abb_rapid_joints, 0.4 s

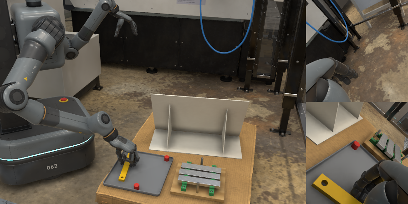R joints -47 42 -11 114 -16 -40 77, 279 -431 169, 0 0 -100, 82 -57 0, 26, tips 17 24 124, 25 67 125, 6 66 125, -13 40 67. L joints 28 22 -7 124 18 -111 25, 553 221 542, 0 0 -100, -100 0 0, 96, tips 17 13 122, 29 -106 123, 6 -107 125, -18 -107 121. Torso joints 141. Base. Camera -144 -1496 1000, 41 80 -43, 89 -45 1
T_ROB_R: MoveAbsJ [-46.8,41.6,-11.1,114.0,-15.9,-40.0,77.0], vmax, fine, tool0;
T_ROB_R: g_MoveTo 25.9;
T_ROB_R: Set_thumb [17.3,24.4,123.6];
T_ROB_R: Set_index [25.3,67.1,125.0];
T_ROB_R: Set_middle [5.6,66.4,125.0];
T_ROB_R: Set_ring [-13.1,40.2,66.6];
T_ROB_L: MoveAbsJ [28.5,21.8,-6.7,123.8,18.1,-110.8,24.8], vmax, fine, tool0;
T_ROB_L: g_MoveTo 96.0;
T_ROB_L: Set_thumb [16.9,12.7,122.0];
T_ROB_L: Set_index [29.1,-106.0,123.5];
T_ROB_L: Set_middle [5.6,-106.9,124.6];
T_ROB_L: Set_ring [-18.0,-107.0,121.0];
Set_torso [140.9];
Set_base [0.0,0.0,0.0];

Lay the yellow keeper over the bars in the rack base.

T_ROB_R: MoveAbsJ [-46.9,41.6,-11.1,113.9,-15.9,-39.9,76.9], vmax, fine, tool0;
T_ROB_R: g_MoveTo 6.3;
T_ROB_R: Set_thumb [17.2,27.6,122.8];
T_ROB_R: Set_index [25.0,61.0,124.3];
T_ROB_R: Set_middle [5.6,61.6,124.5];
T_ROB_R: Set_ring [-13.3,40.2,66.2];
